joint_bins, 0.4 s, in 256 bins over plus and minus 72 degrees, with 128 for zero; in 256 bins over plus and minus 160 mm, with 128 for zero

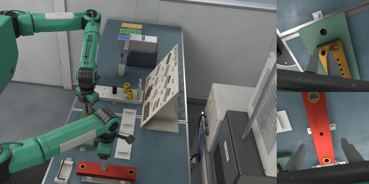R joints 91 45 -96 91 -90 85 -134, 643 -269 135, 0 -1 -100, 0 -100 1, 78. L joints 89 27 -105 111 83 -77 144, 494 66 66, 0 1 -100, 86 -51 0, 18. Torso joints 642. Base. Camera 766 -979 1070, -2 77 -63, 99 9 7

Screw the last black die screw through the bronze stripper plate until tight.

128 128 128 128 128 128 128 181 127 128 129 128 128 127 152 0 129 128 128 128
